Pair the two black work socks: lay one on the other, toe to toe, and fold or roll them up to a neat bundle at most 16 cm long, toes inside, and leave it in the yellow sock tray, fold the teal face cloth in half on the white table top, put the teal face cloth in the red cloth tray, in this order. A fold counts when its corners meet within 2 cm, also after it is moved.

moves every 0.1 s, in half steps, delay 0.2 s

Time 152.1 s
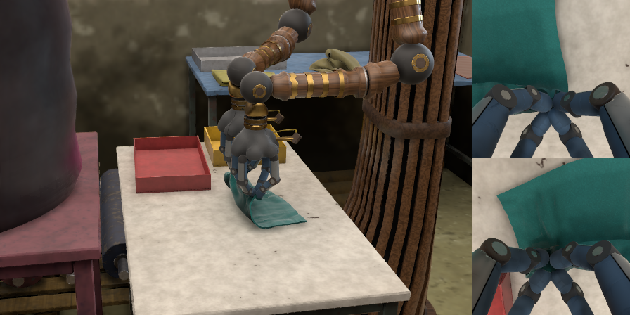C521 R503674700500600500443500418011t500483674i514498672m499513672r487500672e547587793 L511674657500600500582500443008t500515674i513501673m497487673r492500670e613591678

hold
hold
hold
R494498502500494500500 L500498502500494500500
R484498503500488500500 L500498504500488500500
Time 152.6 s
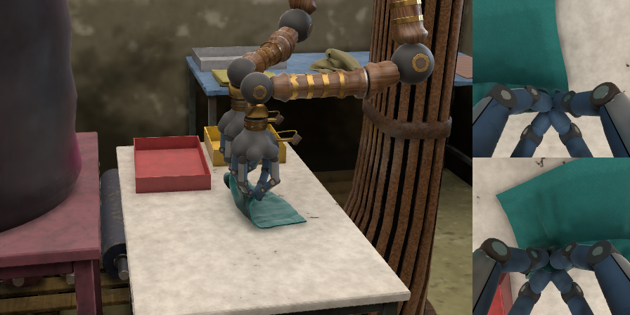C521 R503674700500600500443500418011t500483674i514498672m499513672r487500672e548587793 L511674657500600500582500443008t500515674i513501673m497487673r492500670e613591678

R470498502500480500500 L502498504500482500500
R460498504500474500500 L504498504500476500500
R468502508500476498500 L514502509500474498500e506500502
R483506511500480498500 L523506513500478498500
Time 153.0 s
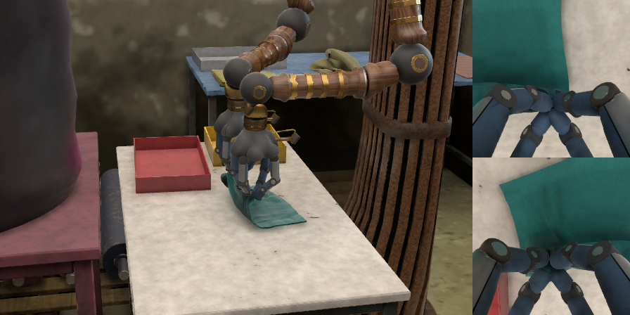C521 R498674700500600500453500412011t500483674i514498672m499513672r487500672e543585792 L511674657500600500588500453008t500515674i513501673m497487673r492500670e612591680

R509510516500486496500i471502478 L539510516502488496500
R529514522502494494500m501472478 L553514521502494494500
R539518526504498494500t500521486 L561518523502498492500r524501481
R543518526504500492500 L561520523504500492500
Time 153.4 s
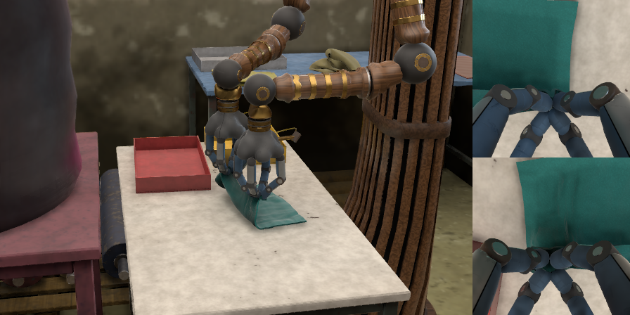C521 R498677703504600501465502406010t500483674i514498672m499513672r487500672e543585793 L519677661503600501594497465008t500515674i513501673m497487673r492499670e618590679

R543520528504500492500 L561520521504500492500
R541520528504500492500m501471478 L561520521505500490500
R539520528504500492500 L559518521503500490500
R537518526504500494500 L555516517502500492500i469499476
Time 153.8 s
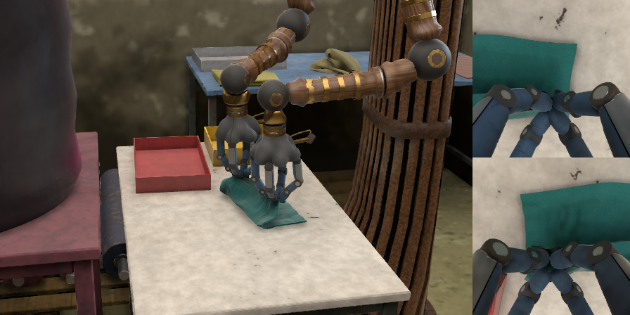C521 R506681708509600503466506406010t500483674i514498673m499513673r487500672e548587796 L530681666508600504594494465008t500515674i513501673m498487673r492499670e626587677

R527512521504502496500 L544512510502500494500r524501481
R517508515502502496500 L532508504
R507502510502500498500r529500479 L518504499500502496500
Lm502531476
